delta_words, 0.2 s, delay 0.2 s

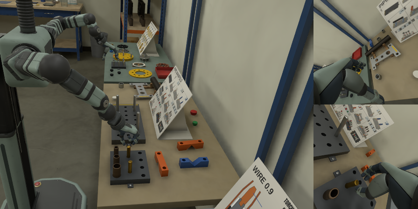R -66 700 959, 1 100 0, 92 -1 40, 27, tips 13 19 104, 20 59 106, 5 59 105, -8 34 55. L -256 556 1661, 0 100 0, -83 0 -56, 81, tips 13 10 103, 18 -89 104, 3 -89 105, -11 -90 102. Base. Camera 808, 4 46 89, 100 -8 0

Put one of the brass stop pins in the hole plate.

R right 1 down 28 away 2 tipaway 0 close 1t500501500i500499500m500500500r500500500 L right 0 B500500500
